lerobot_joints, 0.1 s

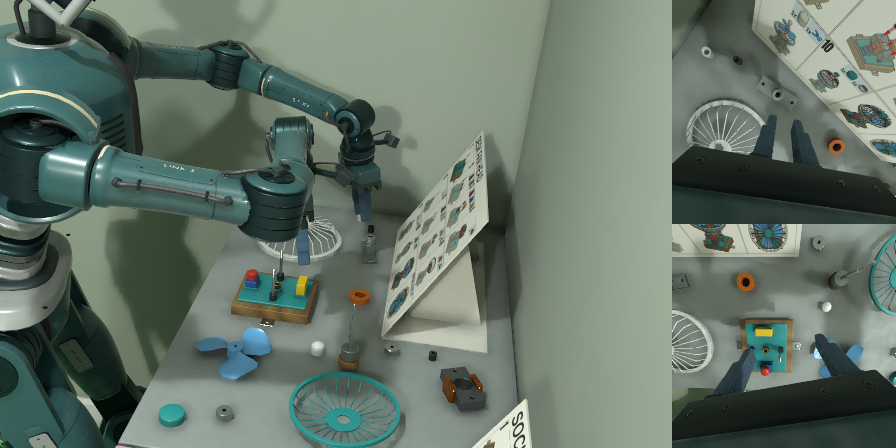R joints 84 12 -93 95 -105 86 -94, 437 20 157, 14 0 -99, -3 -100 0, 83. L joints 77 37 -87 75 -107 77 -125, 584 239 112, 17 4 -98, 25 -97 0, 22. Torso joints 443. Base. Camera 274 -1269 882, 15 87 -46, 99 -13 8
{"right_j1.pos": 83.6, "right_j2.pos": 12.1, "right_j3.pos": -92.6, "right_j4.pos": 95.4, "right_j5.pos": -104.5, "right_j6.pos": 86.0, "right_j7.pos": -94.1, "right_grip.pos": 76, "left_j1.pos": 76.7, "left_j2.pos": 36.8, "left_j3.pos": -86.9, "left_j4.pos": 74.8, "left_j5.pos": -107.3, "left_j6.pos": 76.6, "left_j7.pos": -125.5, "left_grip.pos": 20, "t1.pos": 443.0, "forward.pos": 0.0, "left.pos": 0.0, "turn_left.pos": 0.0}

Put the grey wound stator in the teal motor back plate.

{"right_j1.pos": 84.3, "right_j2.pos": 17.5, "right_j3.pos": -93.8, "right_j4.pos": 94.6, "right_j5.pos": -107.9, "right_j6.pos": 82.7, "right_j7.pos": -101.0, "right_grip.pos": 94, "left_j1.pos": 76.7, "left_j2.pos": 36.7, "left_j3.pos": -86.9, "left_j4.pos": 74.8, "left_j5.pos": -107.3, "left_j6.pos": 76.6, "left_j7.pos": -125.5, "left_grip.pos": 20, "t1.pos": 443.0, "forward.pos": -0.1, "left.pos": 0.1, "turn_left.pos": 0.0}
